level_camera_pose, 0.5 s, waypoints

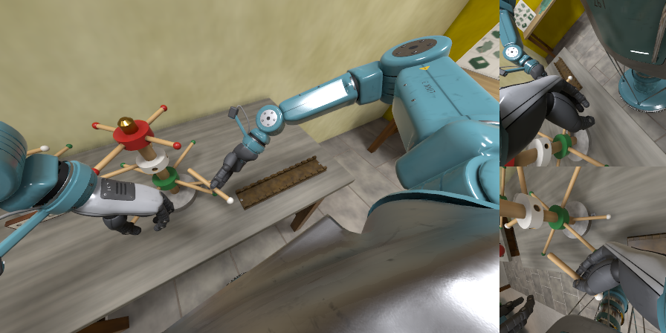R -95 379 225, -56 11 -82, -28 91 31, 8, tips 14 37 124, 21 59 125, 4 60 125. L -199 327 102, -24 97 -10, -87 -26 -42, 20, tips 15 -29 124, 21 -64 126, 4 -64 126. Base. Head -32 53. Camera 587, 0 80 60, 100 0 0
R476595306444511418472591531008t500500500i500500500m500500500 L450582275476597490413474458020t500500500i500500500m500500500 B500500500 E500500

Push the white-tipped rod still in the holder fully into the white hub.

R457595300421495439487599509000t501510497i500493498m500497499 L450582275476597490413474458019
